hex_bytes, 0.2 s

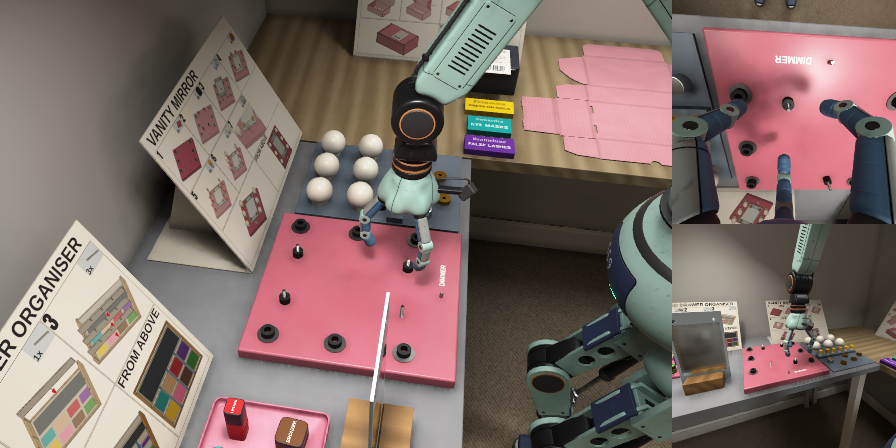R 115 758 766, -1 100 -3, -60 -3 -80, 91, tips 0 -55 147, 46 27 147, -46 27 147. Base. Camera 841, 0 68 73, 100 -1 0

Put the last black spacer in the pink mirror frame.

71577979E740835795522800800800800800800800800800800800800
